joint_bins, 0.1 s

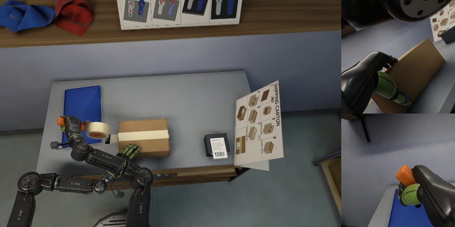R joints 78 10 -60 87 23 -55 96, 626 121 267, 39 75 -54, 91 -20 38, 0, tips 15 60 105, 20 37 72, 6 40 65, -10 33 63, -17 25 73. L joints 83 5 -105 101 -12 -57 103, 492 -205 81, 57 -47 -68, -51 44 -74, 96, tips 15 8 124, 21 -106 124, 4 -104 125, -13 -103 121, -28 -100 104. Torso joints 346. Base. Camera 168 -369 1237, 44 -3 -90, -6 -100 1

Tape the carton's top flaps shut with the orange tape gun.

129 127 132 126 130 129 129 0 128 128 128 128 128 128 128 128 128 128 128 128 128 128 128 130 128 129 131 131 126 126 255 128 137 125 128 118 122 127 117 126 128 117 124 128 122 124 128 128 128 128
